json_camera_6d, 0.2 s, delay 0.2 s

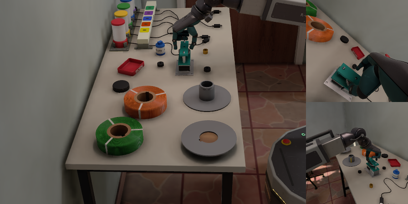R 118 -216 1795, 6 82 57, -99 0 10, 25, tips 15 17 122, 15 78 123, 6 36 87, -8 31 78, -18 32 70. Base. Camera 954, -6 -82 -57
{"arm": {"position": [0.118, -0.216, 1.795], "rotation": [-0.084, 0.573, -0.815, -0.995, 0.003, 0.104], "gripper": 0.025, "thumb": [0.015, 0.017, 0.122], "index": [0.015, 0.078, 0.123], "middle": [0.006, 0.036, 0.087], "ring": [-0.008, 0.031, 0.078], "little": [-0.018, 0.032, 0.070]}, "base": [0.000, 0.000, 0.000]}

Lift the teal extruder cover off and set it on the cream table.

{"arm": {"position": [0.119, -0.215, 1.797], "rotation": [-0.074, 0.574, -0.816, -0.995, 0.007, 0.096], "gripper": 0.006, "thumb": [0.015, 0.029, 0.122], "index": [0.016, 0.063, 0.122], "middle": [0.006, 0.036, 0.087], "ring": [-0.008, 0.031, 0.078], "little": [-0.018, 0.032, 0.071]}, "base": [0.000, 0.000, 0.000]}
